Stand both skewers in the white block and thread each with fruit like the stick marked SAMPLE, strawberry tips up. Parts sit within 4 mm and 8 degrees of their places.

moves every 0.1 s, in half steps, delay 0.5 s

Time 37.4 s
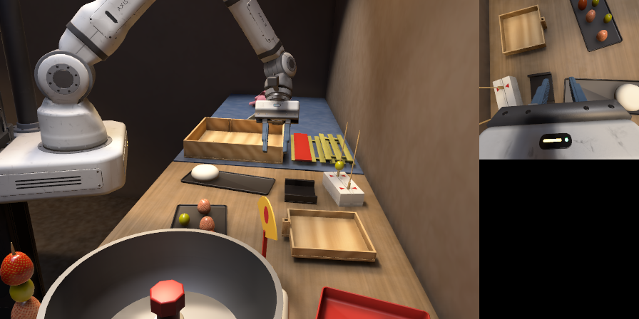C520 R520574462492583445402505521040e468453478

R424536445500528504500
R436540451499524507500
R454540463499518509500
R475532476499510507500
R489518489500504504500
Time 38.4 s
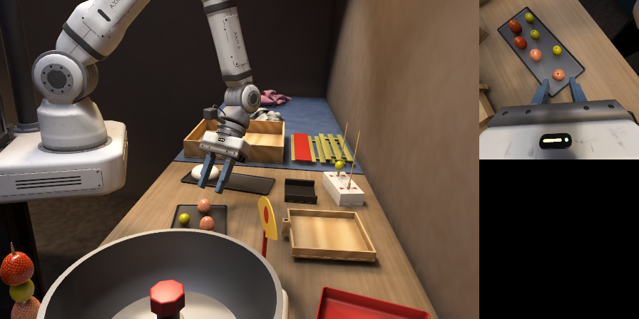C520 R486589439468582453417500556040e472454464

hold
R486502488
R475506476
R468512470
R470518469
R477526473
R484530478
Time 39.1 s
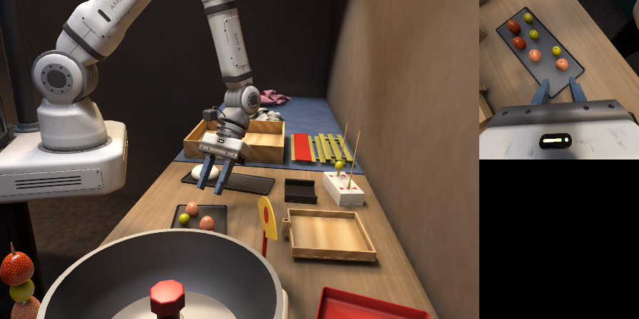C520 R484589438468582453417500556040e472454463

R488526483
R490520487
R494512492
R497506497
R500502500
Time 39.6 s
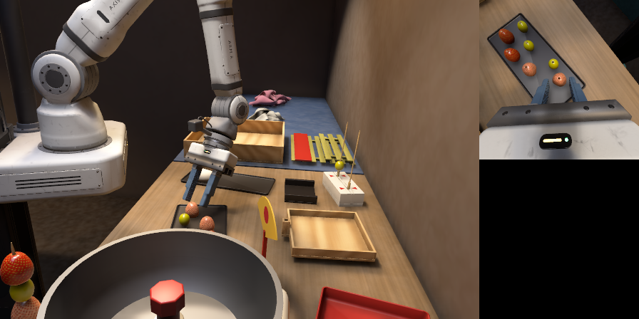C520 R478595430468582453417500556040e475456458

hold
R500500500500500500497
R500500500500500500496
hold
hold
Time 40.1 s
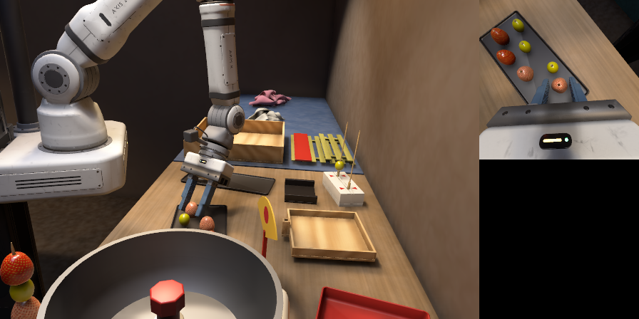C520 R476598428468582453417500556040e477459457

R500498500500500500497
hold
R500500500500500500497
hold
hold
hold
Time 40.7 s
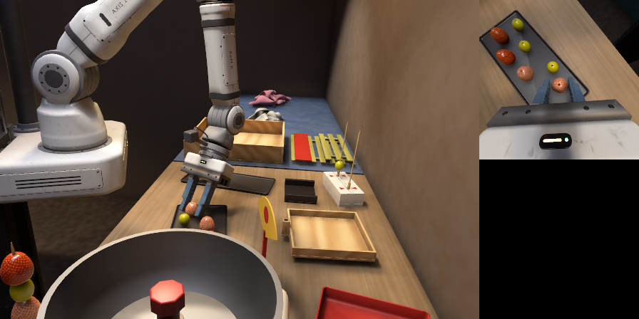C520 R476598428468582453417500556033e477459457

R500478500500500500497
R504454505499498498496
R523442518502486495509
R545442533504472494497
R559448542505466496496
R563454547503464497509
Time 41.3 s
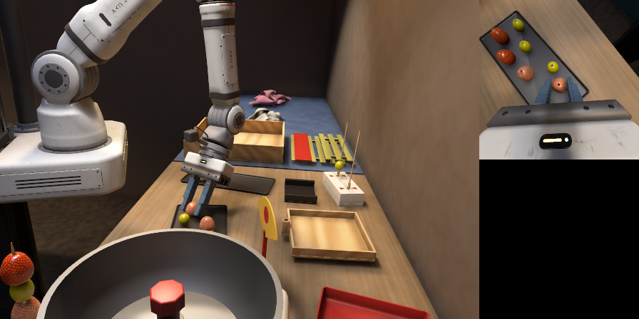C520 R476598428468582453417500556030e476457457

R566458548503462497500
R569460549504462498500
R572460552504464498500
R577460552502464499500
R577460554502462499500
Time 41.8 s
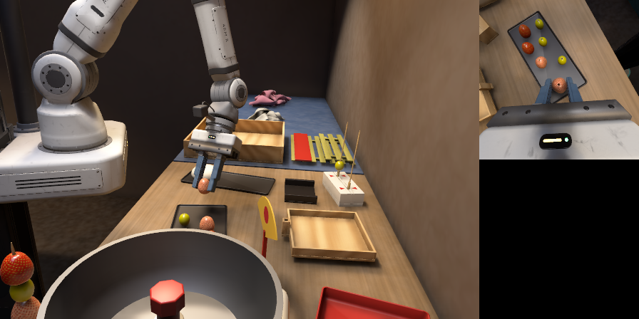C520 R487583436481584450408502538029e463446464

R581460557502462499500
R583460558500464500500
R586460559500464500500
R585462557497464499500
R587462556497466499500
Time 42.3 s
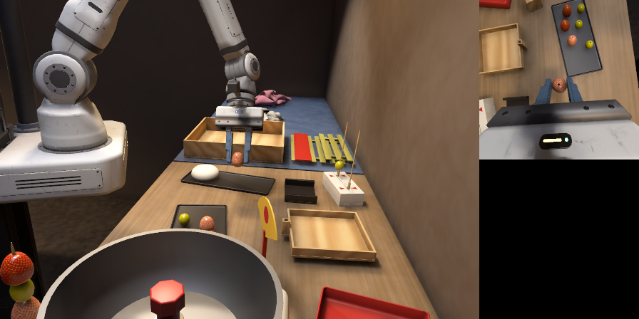C520 R506572450500586448400502504029e457443470

R587462556497466499500
R591462555497468499500
R590464553496468500500
R591466550496470500500
R592470541495474498500
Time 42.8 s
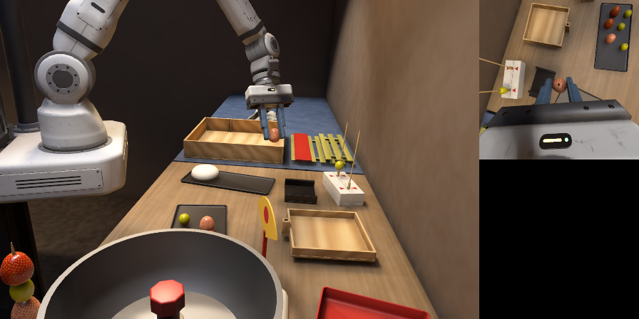C520 R529562465517585451405502470029e458445476

R586474533495476498500
R566482517497484497500
R544492501
R524498494
R509498496
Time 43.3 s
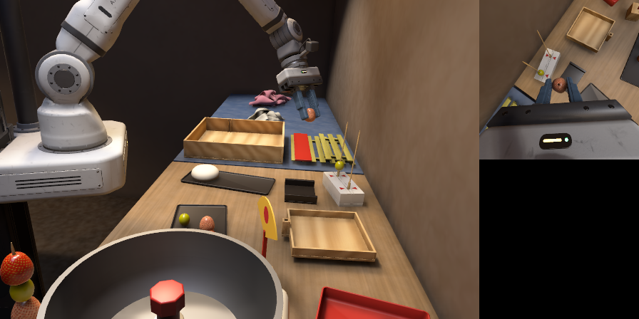C520 R554552480530584455417500444029e465451480

R502498499
hold
hold
hold
hold
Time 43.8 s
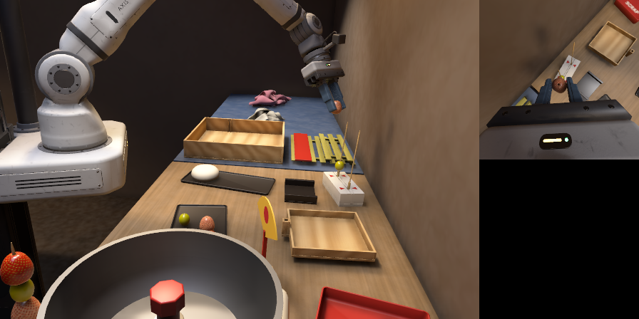C520 R567549482536583456423500436029e469455481

R514502481499498503500
R528506464500498504500
R532512462500500504500
R523518473499500503500
R510524487
R502528495
